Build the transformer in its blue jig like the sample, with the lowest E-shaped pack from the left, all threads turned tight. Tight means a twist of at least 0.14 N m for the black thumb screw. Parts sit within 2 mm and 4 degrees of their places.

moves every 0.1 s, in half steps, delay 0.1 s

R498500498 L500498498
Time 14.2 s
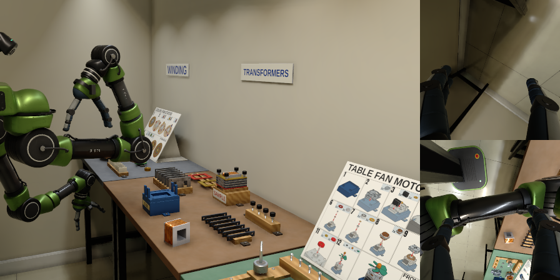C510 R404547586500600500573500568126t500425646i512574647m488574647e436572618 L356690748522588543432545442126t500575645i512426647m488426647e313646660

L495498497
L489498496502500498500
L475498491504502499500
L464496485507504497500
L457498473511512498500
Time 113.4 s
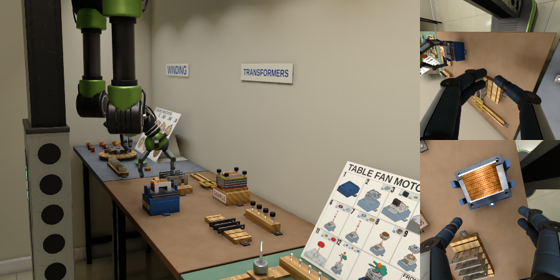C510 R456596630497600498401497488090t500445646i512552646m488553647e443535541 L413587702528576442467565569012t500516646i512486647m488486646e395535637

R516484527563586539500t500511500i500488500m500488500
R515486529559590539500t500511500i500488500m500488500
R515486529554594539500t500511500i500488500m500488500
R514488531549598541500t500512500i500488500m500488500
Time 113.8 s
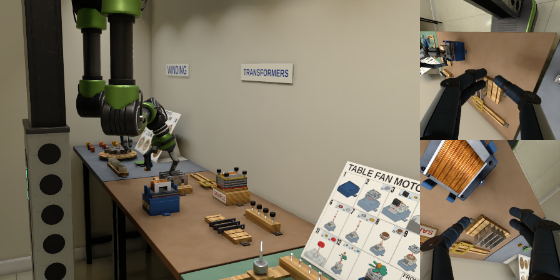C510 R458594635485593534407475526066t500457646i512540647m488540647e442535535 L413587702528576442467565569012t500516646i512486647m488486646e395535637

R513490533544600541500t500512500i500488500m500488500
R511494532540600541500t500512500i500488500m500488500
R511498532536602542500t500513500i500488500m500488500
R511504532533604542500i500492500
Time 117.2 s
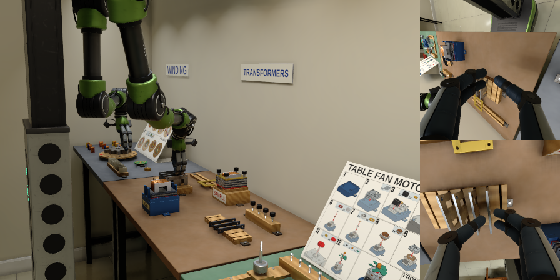C510 R472606671500600499543500410013t500484645i512515646m488515646e453529576 L413587702528576442467565569012t500516646i512486647m488486646e395535636

R497524496
R498528495
R499526497
R499522497t500504500i500497500m500496500
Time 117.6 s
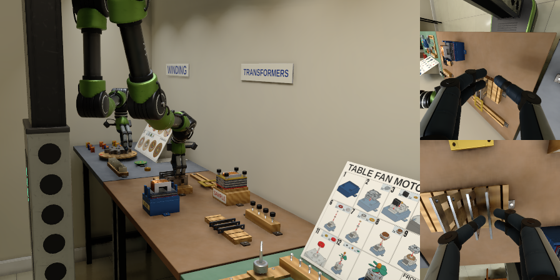C510 R472610671500600499543500410013t500484645i512515646m488515646e454528577 L413587702528576442467565569012t500516646i512486647m488486646e395535636

R498514499t500505500i500496500
R498508499t500505500i500496500m500495500
Rt500505500i500496500m500495500
R498500499t500505500i500496500m500495500
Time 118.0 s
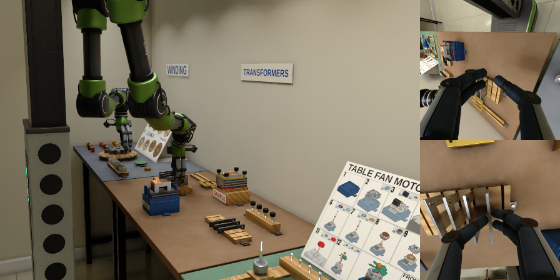C510 R471613671500600499543500410004t500489645i512511646m488510647e454528578 L413587702528576442467565569012t500516646i512486647m488486646e395535636

Rt500499500i500496500m500499500
R498496499t500501499i500499500m500498499
R499486497t500514493i500491496m500489495
R499472497t500526485i500483491m500481490
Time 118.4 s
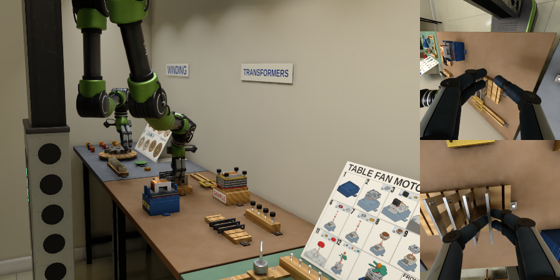C510 R471612672500600499543500410001t500491645i512509647m488508647e454528578 L413587702528576442467565569012t500516646i512486647m488486646e395535636

R499444497t500532479i500476486m500474486
R502420496501498498500t500530480i500476486m500474485
R511398490503492493500t500529481
R528390483505484485500
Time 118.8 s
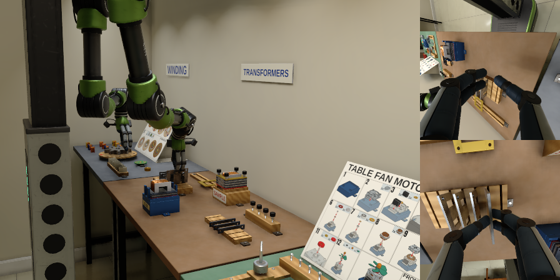C510 R472601671501600500545500411000t500494644i512508646m488508646e453529574 L413587702528576442467565569012t500516646i512486647m488486646e395535636

R556398462508468469500t500528482
R581410446513452455500
R600422426514436443500
R606426413515424436500
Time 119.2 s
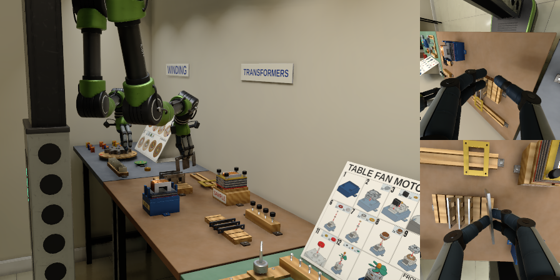C510 R482587666518598508560495420000t500494644i512508646m488508646e452531568 L413587702528576442467565569012t500516646i512486647m488486646e395535636

R603432401516416434500
R596436393516410434500
R582450384518406435500
R569466380518404435500
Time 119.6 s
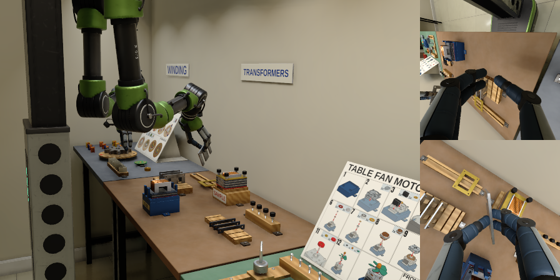C510 R500576650543584532585474455000t500494644i512508646m488508646e448534552 L413587702528576442467565569012t500516646i512486647m488486646e395535636

R549486375521404439500
R532502373521404442500
R511518372524406445500
R496530374528408447500
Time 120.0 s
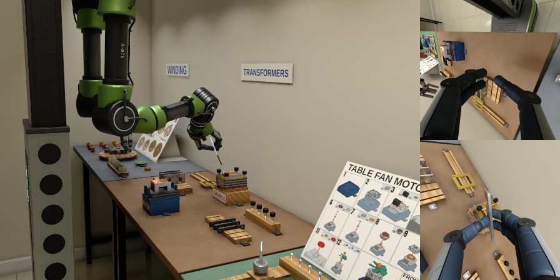C510 R509573630541563566584446499000t500494644i512508646m488508646e437535538 L413587702528576442467565569012t500516646i512486647m488486646e395535637

R478544376531410449500
R463556378534414452500t500527483i500475486m500473485
R448566377539418452500
R436572378543420452500
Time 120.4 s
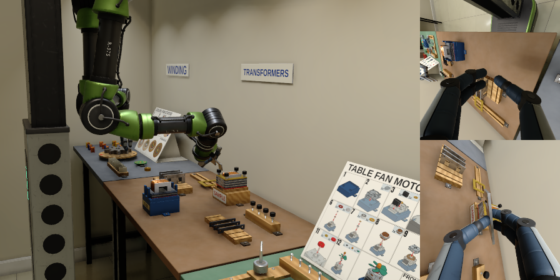C510 R505580610515540590559423524000t500493644i512508646m488508646e426533537 L413587702528576442467565569012t500516646i512486647m488486646e395535637

R422576380548422452500
R412576387552426452500
R403574402554434453500
R400572421552444456500
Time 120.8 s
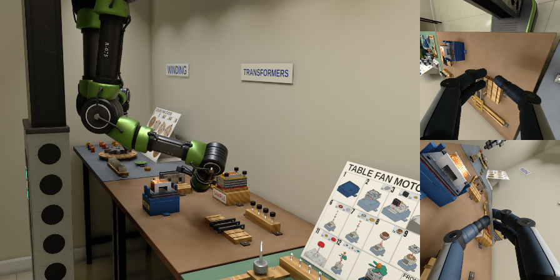C510 R491592591480513597525405518000t500493644i512508646m488508646e427534544 L413587702528576442467565569012t500516646i512486647m488486646e395535637

R408568451544458464500
R425560486532472475500
R443548512519482485500
R462532528
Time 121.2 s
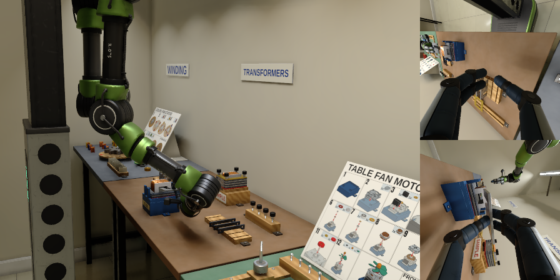C510 R477602584459496591504400497000t500493644i512508646m488508646e433534546 L413587702528576442467565569012t500516646i512486647m488486646e395535637

R475518528
R485508522
R492502512
Ri500475485
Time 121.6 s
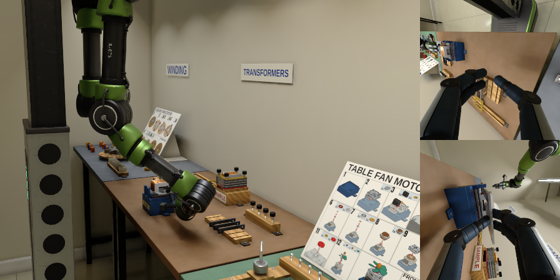C510 R473605588456495590502400495000t500493644i512508646m488508646e433534545 L413587702528576442467565569012t500516646i512486647m488486646e395535637

hold
hold
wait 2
R497500501502500501500 L514504494507500503500i500499500m500499500
R497502501 L534508490514500507500
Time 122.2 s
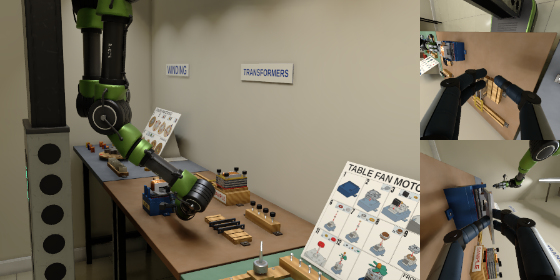C510 R473605588457495590502400496000t500493644i512508646m488508646e432534545 L413587702528576442467564569012t500516646i512486647m488486646e395535637

R496506503504502502500 L569516482525500512500
R496510503505502503500 L596524475536500517500
R495510506506502501500t500526484i500474484m500473484 L621530470545500522500
R495510511506502501500 L636534466551500522500
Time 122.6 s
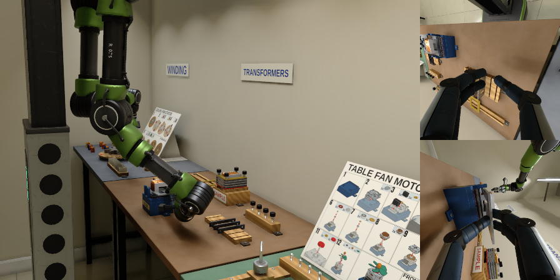C510 R472607589457493590503400493000t500493644i512508646m488508646e433534545 L425590700521586454462551577013t500516646i512485647m488485647e392534631

R490508515 L643536465553500523500
R489506519502502501500 L645538466554500522500
R488502521 L635542469549500519500
R488500521 L618542472543500516500
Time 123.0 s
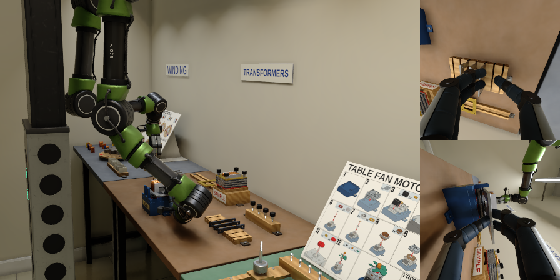C510 R471608592458491590503400491000t500493644i512508646m488508646e434535544 L448597695507598482457520588013t500516646i512485647m488485647e384534633

R490500520 L584540478530500512500
R490500517 L553536486519500507500
R490502517 L524526492509500504500
R487504518 L509516495
